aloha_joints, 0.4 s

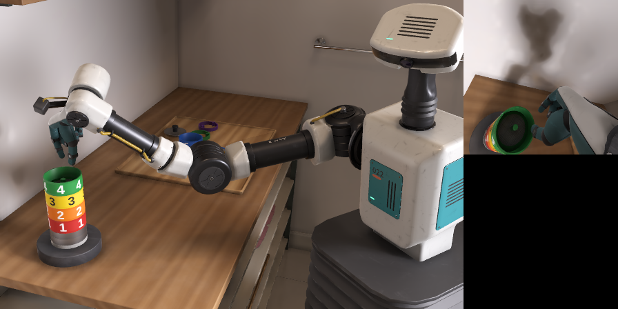R joints 80 19 55 -27 -105 46, 616 -499 1031, 0 -1 -100, 25 -97 1, 16, tips 15 25 124, 15 68 125, 6 43 73, -10 40 66, -21 39 59. Torso joints 227. Base. Camera 866 602 1543, -49 -76 -42, -85 52 4
[1.390, 0.333, 0.968, -0.463, -1.827, 0.804, 0.16, 0.015, 0.025, 0.124, 0.015, 0.068, 0.125, 0.006, 0.043, 0.073, -0.010, 0.040, 0.066, -0.021, 0.039, 0.059, 0.227, 0.000, 0.000, 0.000]

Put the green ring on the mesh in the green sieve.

[1.389, 0.334, 0.972, -0.461, -1.829, 0.803, 0.16, 0.015, 0.025, 0.124, 0.014, 0.068, 0.125, 0.006, 0.044, 0.074, -0.010, 0.040, 0.066, -0.021, 0.039, 0.059, 0.227, 0.006, -0.023, -0.171]
